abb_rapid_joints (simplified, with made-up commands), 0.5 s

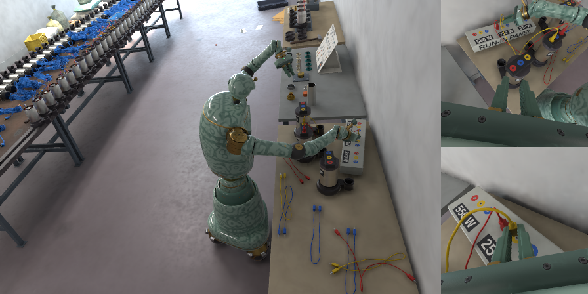R joints 83 7 -72 46 74 -39 12, 779 -5 107, 66 47 -58, 58 -81 0, 12. L joints 86 79 -32 107 155 -109 15, 450 338 387, 37 -59 -72, -84 -54 1, 19. Torso joints 244. Base. Camera 231 -1660 1428, -13 78 -61, 99 3 -17
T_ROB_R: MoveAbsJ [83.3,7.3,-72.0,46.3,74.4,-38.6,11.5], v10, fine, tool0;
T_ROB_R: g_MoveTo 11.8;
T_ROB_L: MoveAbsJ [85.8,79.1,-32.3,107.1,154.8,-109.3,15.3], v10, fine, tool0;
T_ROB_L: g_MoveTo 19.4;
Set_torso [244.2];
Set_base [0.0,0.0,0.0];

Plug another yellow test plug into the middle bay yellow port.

T_ROB_R: g_MoveTo 0.0;
Set_base [0.1,0.0,0.0];
